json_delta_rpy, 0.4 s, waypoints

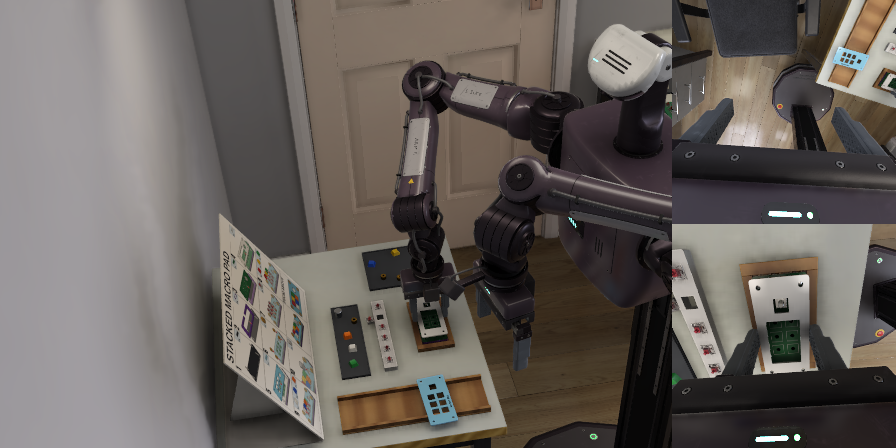R 341 -253 44, 0 0 -100, -98 21 0, 55. L 403 193 442, 0 0 -100, 0 -100 0, 110. Base. Camera 877 1077 1532, -20 -74 -65, -94 33 -9

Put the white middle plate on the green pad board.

{"right": {"position": {"x": -0.4, "y": -0.4, "z": -10.1}, "grip": 0.43}, "left": {"position": {"x": -0.4, "y": 0.3, "z": 0.1}, "rotation": {"roll": 0.0, "pitch": -0.1, "yaw": 0.0}}, "base": {"forward": 0.1, "left": 0.0, "turn_left": 0.0}}
